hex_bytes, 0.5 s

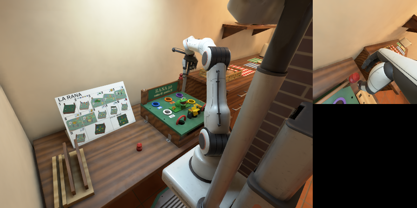R 261 443 1220, -1 100 0, 36 0 93, 48, tips 22 32 176, 33 102 178, 8 101 178, -14 58 93, -31 56 84. Base. Camera 705, 3 52 85, 100 -5 0

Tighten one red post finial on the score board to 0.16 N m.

9A48177FA800800800A5E8008008008008008008008008008017F68118087F48077FD7FF7FD
